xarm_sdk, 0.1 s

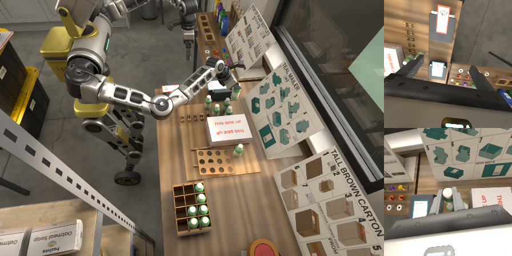R 691 -80 217, 65 16 -74, 23 -97 0, 21. L 455 96 294, 0 0 -100, 0 100 0, 110. Base. Camera 388 -794 948, 7 54 -84, 100 -7 4
right.set_servo_cartesian([690.9, -80.0, 217.4, -179.7, -42.4, 13.2])
right.set_gripper_position(160)
left.set_servo_cartesian([455.4, 96.5, 293.8, -180.0, 0.0, -179.9])
left.set_gripper_position(850)
base.move(0.0, 0.0, 0.0)

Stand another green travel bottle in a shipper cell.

right.set_servo_cartesian([666.8, -128.3, 218.5, -179.8, -41.9, 11.8])
right.set_gripper_position(113)
left.set_servo_cartesian([455.4, 96.6, 293.8, -180.0, 0.0, -179.9])
